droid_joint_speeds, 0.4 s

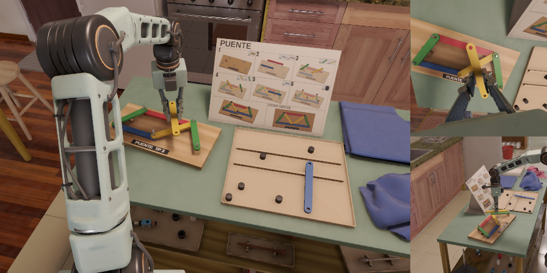R joints -11 34 -23 85 14 64 -24, 574 -48 120, 0 0 -100, 16 -99 0, 20. Torso joints 271. Base. Camera -128 -148 748, 69 0 -72, 0 -100 0

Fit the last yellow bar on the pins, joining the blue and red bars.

[-0.17, 0.21, 0.13, -0.34, -0.03, 0.10, -0.11, 1.00, 0.000, 0.000, 0.000, 0.000]
